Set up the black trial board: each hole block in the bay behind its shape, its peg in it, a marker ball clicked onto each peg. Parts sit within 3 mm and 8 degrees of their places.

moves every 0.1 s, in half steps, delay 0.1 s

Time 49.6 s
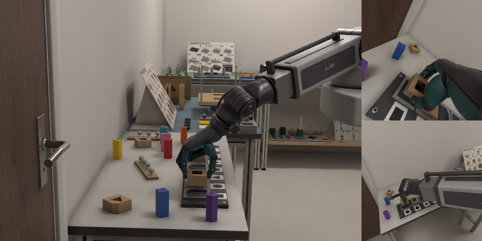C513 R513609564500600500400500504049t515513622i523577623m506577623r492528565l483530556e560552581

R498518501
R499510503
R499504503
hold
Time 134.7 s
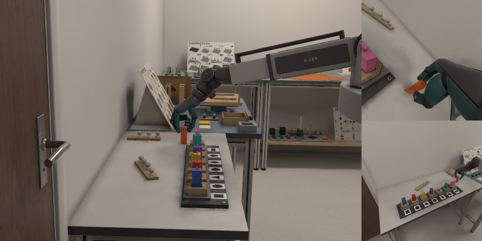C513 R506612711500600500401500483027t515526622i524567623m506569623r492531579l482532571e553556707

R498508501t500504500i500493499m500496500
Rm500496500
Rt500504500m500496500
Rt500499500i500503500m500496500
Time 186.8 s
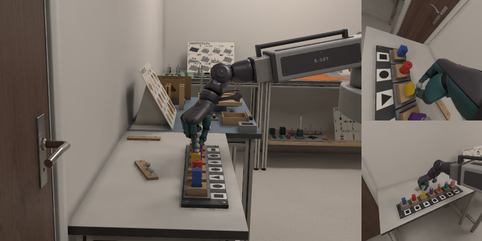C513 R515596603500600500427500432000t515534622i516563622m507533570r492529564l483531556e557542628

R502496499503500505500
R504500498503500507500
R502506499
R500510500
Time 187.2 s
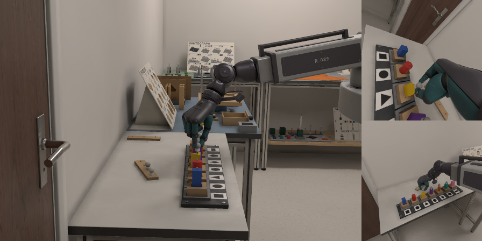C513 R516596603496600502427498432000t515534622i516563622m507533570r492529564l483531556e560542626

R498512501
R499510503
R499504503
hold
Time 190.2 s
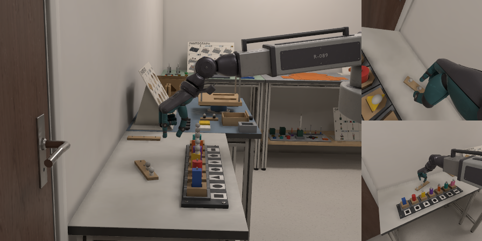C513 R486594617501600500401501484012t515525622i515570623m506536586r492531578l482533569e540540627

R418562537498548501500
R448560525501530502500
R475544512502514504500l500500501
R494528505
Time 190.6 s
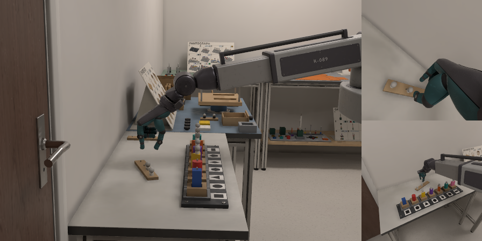C513 R476604621500600500400500503013t515525622i515570623m506536587r491532578l482533570e528550626

R500514500
R500508500
hold
hold
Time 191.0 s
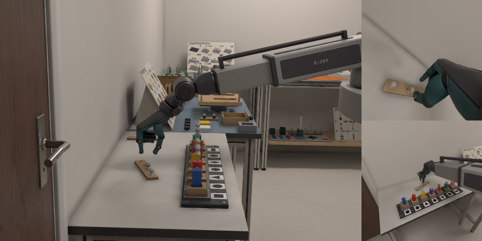C513 R476606621499600500400499503013t515525622i515570623m506536587r492532578l482532570e529552626

hold
R501514502499502498500
R499528503
R498538501500502500500
R498540501t500502500i500496500
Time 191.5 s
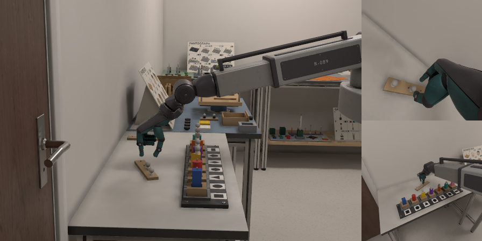C513 R476611621500600500400500504013t515525622i515570623m506536587r492532578l482532570e528556626

R501532502t500505500i500493499
R501520502t500505500
R501512502t500505500
R498508501t500505500
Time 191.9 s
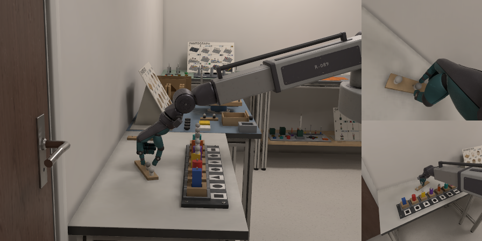C513 R476617621500600500400500505005t515530622i516563622m506536587r492532578l482532570e528561626

Rt500505500i500501500
Rt500499500
R501500502t500503499m500500499r500500499
Rt501508497i501495499m500498496r500499496l501499497
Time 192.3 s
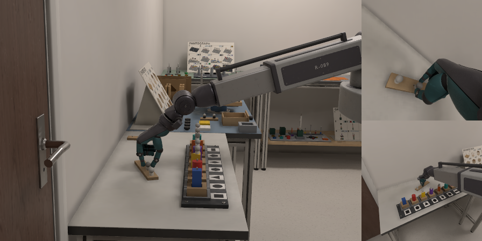C513 R476617621500600500400500505003t515532622i516564622m506536587r492532578l482532570e528561626

Rt501509497l501499496
Ri501494499m500498496r500499496l502499496
Rt501506498m500498496r500499496l502499496
Rm500498496r500499496l501499496
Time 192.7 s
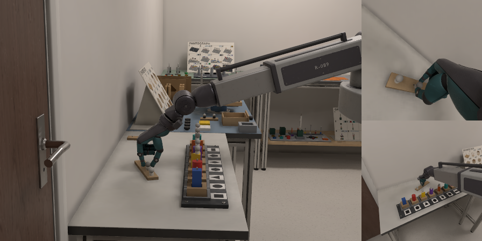C513 R476617621500600500400500505000t515535621i516564622m506534583r492531575l483531566e528561626

R498496501m500499496r500499496l501499496
R498482501m501499496r500499496l501499496
R502462499m501499496r500499496
R513428489m500499496r500499496l500500498
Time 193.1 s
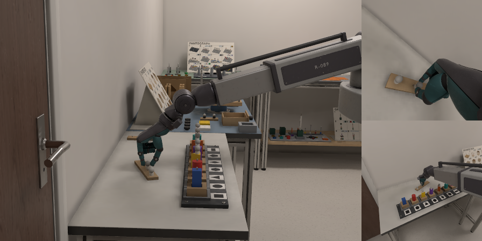C513 R477613621500600500400500505000t515535621i516564622m507533577r492529570l484530560e529557626

R525402474m500499496r500499496
R550406452501500502500
R570426433m500500497r500500496l500501499
R582458421501498502500
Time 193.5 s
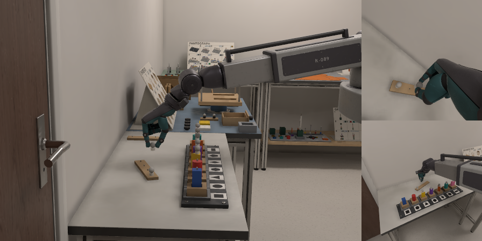C513 R487594611498600501400498505000t515535621i516564622m507532573r492528567l483530558e540541617

R586484416501498502500
R587496414499500503500t500505498m500500498r500500497l501500500
R586500416499500503500
R576502428
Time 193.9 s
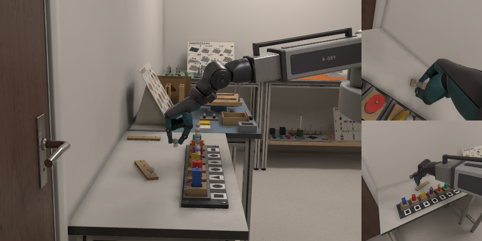C513 R504592595496600501400496505000t515535621i516564622m507532571r492528565l483531557e559539603

R561502442500498500500
R536504465
R515506484
R501512497
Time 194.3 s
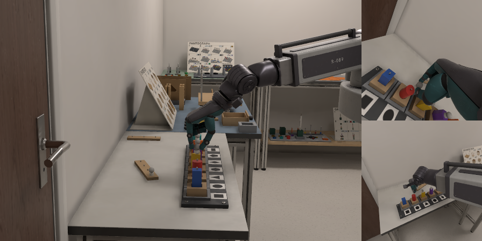C513 R515592584495600502400495504000t515535621i516564622m507532571r492528564l483531556e568540596

R498516501
R499512503
R499506503
hold
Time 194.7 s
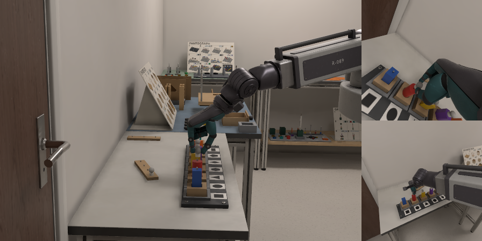C513 R515595583495600502400495504000t515535621i516564622m507532571r492528564l483531556e567542596

hold
hold
R499502503499500503500
R499506503498500505500
R497508504
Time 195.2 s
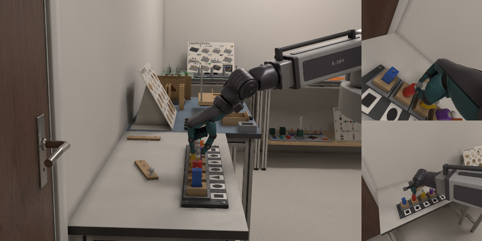C513 R515595584494600501400494504000t515535621i516564622m507532571r492528564l483531556e568543596

R497508504
R499510503
R499512503
R499508503
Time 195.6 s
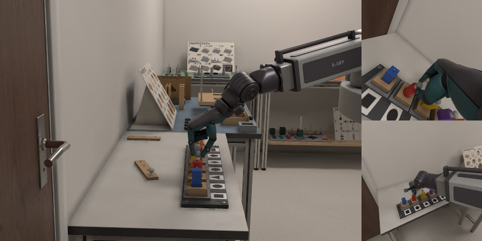C513 R515598584493600501400493504000t515535621i516564622m507532571r492528564l483531556e568545596

R499504503
hold
hold
R499504503t502508498i501490498m500500501r499501499
R499506503t503519492i503478493m500501502r499501500l500500503
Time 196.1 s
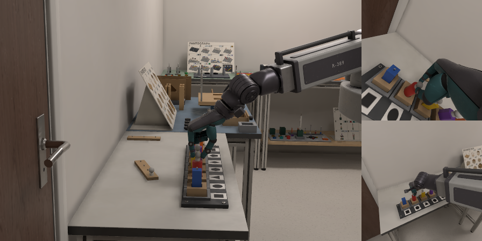C513 R515598584493600501400493504000t515535621i516564622m507532571r492529565l483531557e568545596

R498510501t505530485i506466486
R498512501500500500500t505530484i507466485m500501500r500500498l500500501
R499514503m500500499
R497516504m500500498
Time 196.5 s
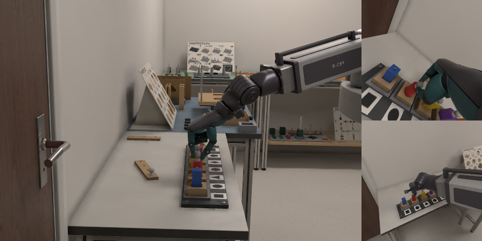C513 R515599584492600501400492504000t515537620i516562622m507533571r492529565l483530557e569546596

R496516502t504529485
hold
Rt504530483i506468486l501501500
hold
R499512503t503524489i504475491l501500500
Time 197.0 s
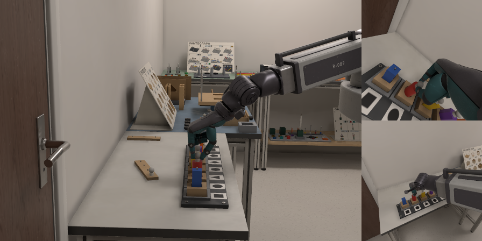C513 R515599584492600501400492504000t515538620i516563622m507533571r492529564l483531557e568546596

R499508503t501508497i501491498r500500499l500500501
R498502501t500499500i499500500r500500501
R498500501t500499500l500500501
Rt501499500i499500499
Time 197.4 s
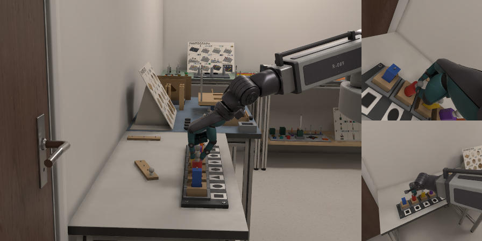C513 R515599584493600501400493504000t514536620i516565623m507533570r492529565l482531557e568546596

Rt501499500i499500500r500500499
R499496503t500497500i499502500r500500499
R498478501t500497500i499502500
R496460502
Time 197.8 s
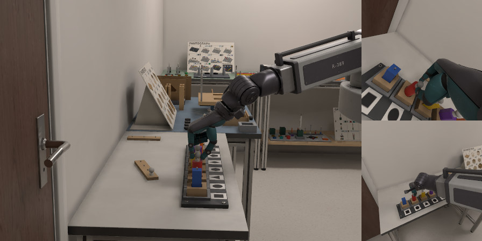C513 R515597584493600501400493504002t515533620i515567623m507533570r492529565l482531557e569544596

R494454505t500495501i500503500m500502505r500500504l500499504
R487456511t500494501m499501510r500499506l500500504
R464474526499500498500m500500510r499502509l500501509
R437492544498500496500m499501509
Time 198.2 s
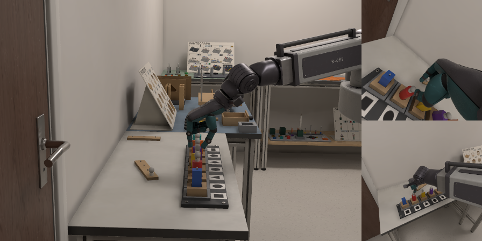C513 R512588586493600501400493504009t515527621i515569623m507534579r492529571l482531562e565537598

R413508559500500496500t500498501m500503505r499503506l500502507
R400520568500500496500m500503504r500501503l500501505
R396538570499502494500m500501503r500501502
R403552566499502494500r500500501
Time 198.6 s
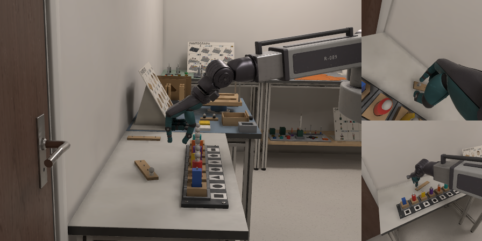C513 R494591598497600500400497504012t514526622i515569623m507536584r491531577l482532569e544540609

R427560551
R456558532500500500500m500500501
R479544517
R494528505
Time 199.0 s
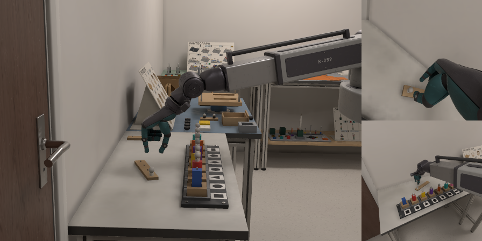C513 R480604607500600500400500504012t514525622i515569623m506536586r491531578l482532570e532550615

R500514500
R501508502
R501504502
hold
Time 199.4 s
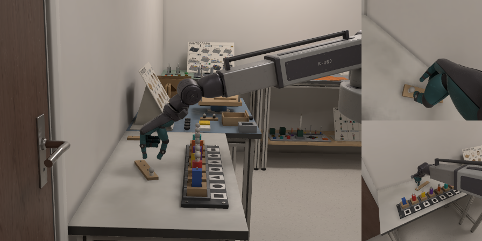C513 R480607607500600500400500504012t514525622i515569623m506536587r491531578l482532570e532552615

hold
hold
R499512503
R499528503
R499536503499502498500
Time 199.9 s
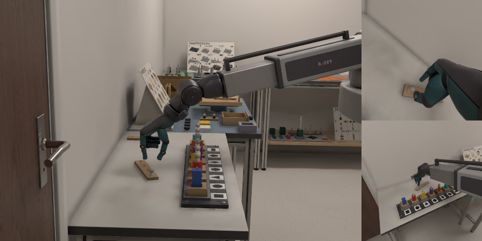C513 R480610607500600500400500504012t514525622i515569623m506536587r491531578l482532570e532554615

R499538503t501502500i500501500
R499532503t501506500i500498500
R498522501
R498512501t500505500
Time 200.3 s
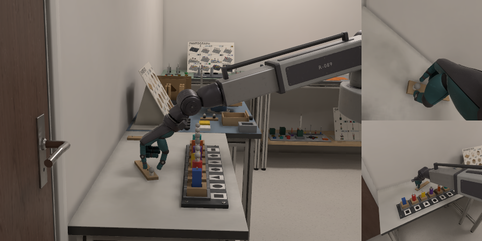C513 R480616607500600500400500505009t515529622i515569623m506536587r491531578l482532570e531560614

Rt500505500i500497500
R501502502t500504500
Rt500504500i500497500
Rt499504500i500496500
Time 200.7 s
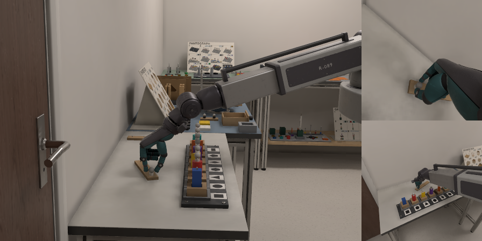C513 R480617607500600500400500505002t515534622i515566623m506536587r491531578l482532570e532561614

Rt500500499i500499500
Rt501504498i501495499m500500499r500499498
Rt501509496i501491498m500498496r500499496l501499497
Rl502499496
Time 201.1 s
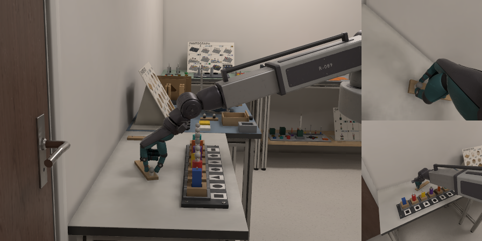C513 R480617607500600500400500505000t515535622i516564623m506536586r491531578l482532570e532561614

Rm500498496r500499496
R498496501m500498496r500499496l502500496
R498482501m500498496r500499496l501499496
R502462499m500499496r500499496l501499496
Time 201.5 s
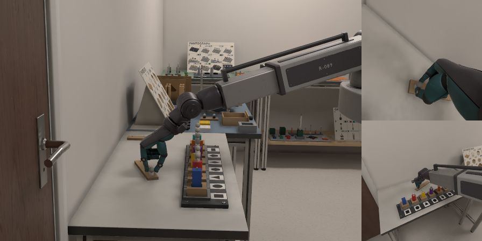C513 R480616607500600500400500505000t515536621i515564622m507533581r492530573l484531564e531559614

R510428489m500499496r500499496l500499496
R522400472m500499496r500499496
R544406443m500499496r500499496
R562428421m500499496r500499496l501501499
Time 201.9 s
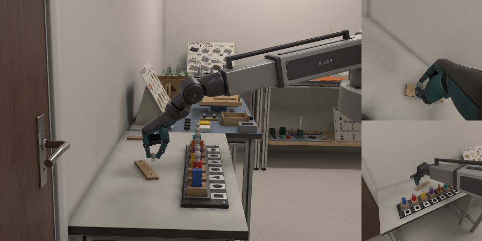C513 R484599602500600500400500505000t515536621i515564622m507532576r492529569l483530559e537544609

R571458408502498499500
R576484404t501507498m500500497r500500496l500501499
R575496402
R574500405
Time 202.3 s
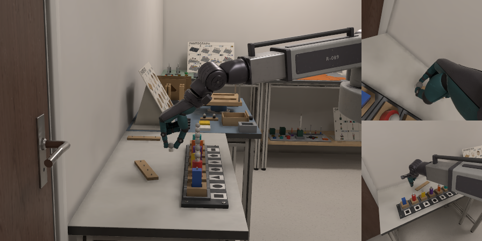C513 R502592579500600501400500505000t515535622i516564622m507532572r492528566l483531557e553539592

R566500415t501508497m500501498r500501497
R552500433
R532504460
R513506485
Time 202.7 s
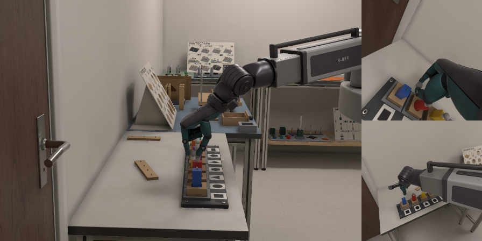C513 R513592565500600501400500505000t515535621i516564622m507533570r492529564l483531557e563539580

R503510496
R498514501497498499500
R498512501
R499508503
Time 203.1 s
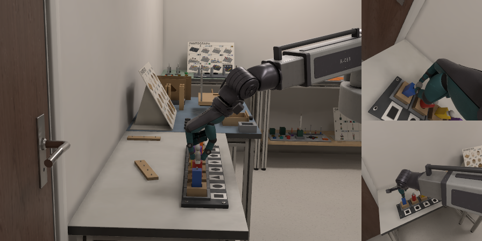C513 R514594564500600500400500504000t515535621i516564622m507533570r492529564l483531557e563541580

hold
hold
hold
R498502501501500502500
R499504503502500504500
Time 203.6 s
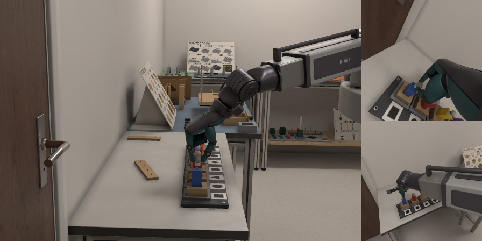C513 R514595564500600500400500504000t515535621i516564622m507533570r492529564l483531557e563541580

R499508503
R499510503
R499510503
R499510503
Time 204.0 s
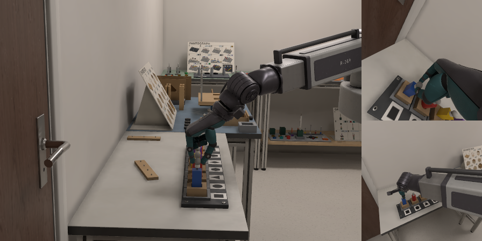C513 R514597564499600501400498504000t515535621i516564622m507533570r492529564l483531557e564543580

R499508503
hold
hold
R498504501t501510497i502488498m500500501r499500499
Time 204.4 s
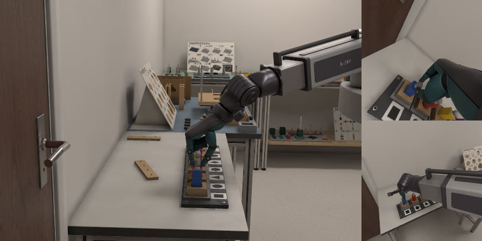C513 R514598564498600501400498504000t516536621i515564622m507533570r492529564l483531557e564544580

Rt503521491i504477493m500500503r499501500l501500503
R499508503t505532483i507465486m500500502l501500502
R499512503t504532482i506464485m500499500r500500499l501500501
R498514501t505533482i507464484m500500498
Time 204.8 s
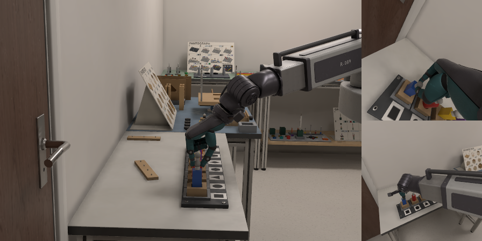C513 R514598564498600501400498504000t516537621i516563622m507533572r492529565l483531558e564544580

R498518501500500500500l501500500
Ri507464484r500500498
hold
hold
R499508503t502518492i503481494r500500499
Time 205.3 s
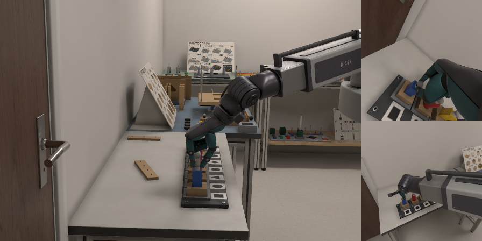C513 R514599564498600501400498504000t515537621i516563622m507533570r492529565l483531557e564545580

R499504503t500501500i500501500r500500501l500500501
R498502501t500499500r499500500l500500501
Rr499500500l500501500
R499500503t500499500i500499500r500500499l500500499
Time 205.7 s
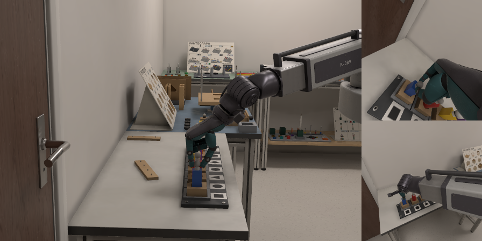C513 R514599564498600501400498504000t515535621i515565623m507533570r492529565l482531557e564545580

R499496503i500501500
R499480503t500495500i499504501m500500501r501500500l501500501
R498458501t500494500m500500503r500500503l500500502
R501430502t500491500i499505500r499501505l500500507
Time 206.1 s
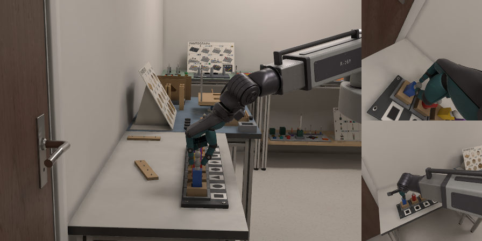C513 R515592564498600501400498504005t515530621i515569623m507533572r493529567l483531558e564541580

R507412501t500491500i500507500m500500508r499501505l500500505
R527428500499500498500t500489501i500509500m500500508r499501504l500501508
R547456500t500489501i500511500m499503510r500501503l500501505
R548480499499500498500t500488500i500511499r500501503l500501505
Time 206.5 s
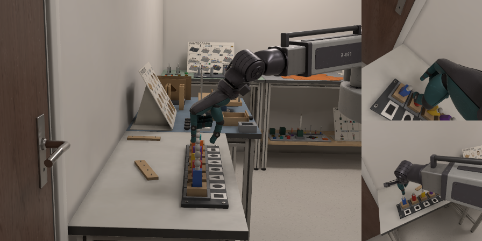C513 R522579564499600500400499504024t515517622i515580623m506534582r492530573l482531566e570529580

R539494499t500489500i500511499m500503505r500501503l500501504
R522500500501500497500t500489500i500510499m500501503r500501503
Ri500505499r500500502
R499500503499500498500r500500502l500501502
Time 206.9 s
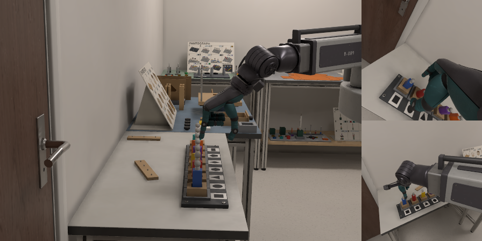C513 R526579564500600501400499504042t515506622i515590622m506536586r492531577l482532569e575528580

hold
hold
hold
hold
